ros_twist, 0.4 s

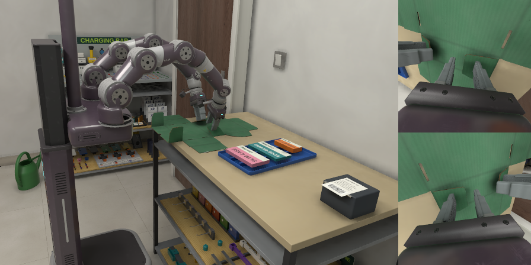R 560 -61 43, 4 42 -91, -1 91 42, 42. L 562 55 43, 4 -42 -91, 3 91 -42, 42. Base. Camera -222 -1365 544, 45 83 -34, 88 -47 4

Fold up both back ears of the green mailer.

right_twist: {linear: {x: 0.000, y: -0.004, z: 0.022}, angular: {x: -0.04, y: -0.01, z: -0.01}}
right_gripper: {position: 0.039}
left_twist: {linear: {x: 0.002, y: 0.004, z: 0.024}, angular: {x: 0.04, y: -0.03, z: 0.00}}
left_gripper: {position: 0.039}
cmd_vel: {linear: {x: 0.000, y: 0.000}, angular: {z: 0.000}}
